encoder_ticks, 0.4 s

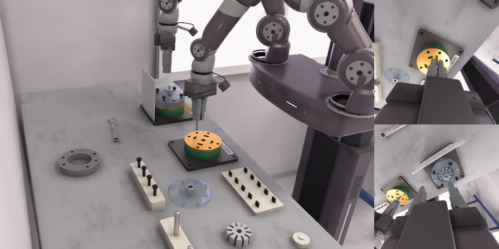R joints 33 16 19 111 0 33 -14, 348 -380 1053, 0 0 -100, -33 -94 0, 56. L joints -52 41 17 91 -1 32 -23, 329 -147 966, 1 0 -100, -97 -24 -1, 7. Torso joints 801. Base. Camera 839 833 1527, -38 -79 -47, -91 41 6
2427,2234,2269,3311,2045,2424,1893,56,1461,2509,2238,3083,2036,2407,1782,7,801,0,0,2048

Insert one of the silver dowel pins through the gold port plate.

2427,2234,2269,3311,2046,2424,1892,56,1446,2534,2238,3060,2045,2401,1790,0,801,0,0,2048
